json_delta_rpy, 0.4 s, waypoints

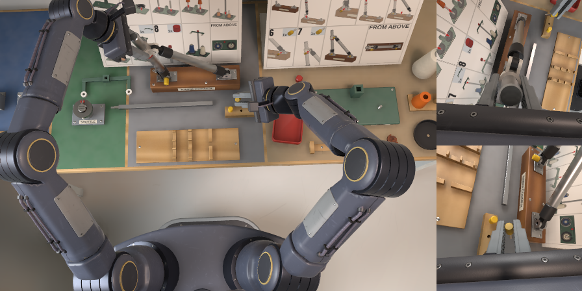R 513 -120 915, 30 63 -72, 85 16 50, 12. L 610 124 1046, 6 -48 -87, -98 -17 3, 31. Base. Camera 124 -56 1989, 24 0 -97, -4 -100 -1

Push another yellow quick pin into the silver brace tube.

{"right": {"position": {"x": 7.3, "y": 10.9, "z": -6.2}, "rotation": {"roll": -25.1, "pitch": -14.4, "yaw": 18.7}, "grip": 0.00}, "left": {"position": {"x": 0.1, "y": -0.2, "z": 0.2}, "rotation": {"roll": -0.1, "pitch": 0.0, "yaw": 0.0}, "grip": 0.00}, "base": {"forward": 0.0, "left": -0.1, "turn_left": 0.0}}
